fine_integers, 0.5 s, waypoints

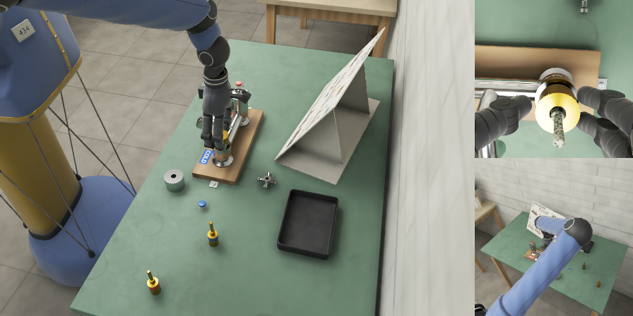R 743 -170 117, 1 0 -100, -11 -99 0, 47, tips 0 -35 176, 15 34 178, -15 34 178. Base. Camera 977 -978 894, -16 68 -72, 98 20 -3
74256,-17001,11730,-31355,1796,-99,4663,0,-3510,17647,1517,3369,17826,-1517,3437,17814,0,0,0

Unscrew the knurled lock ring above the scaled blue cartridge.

74456,-17205,11695,-26750,16437,-56,4719,0,-3534,17640,1517,3367,17818,-1517,3464,17806,-6,-6,-1
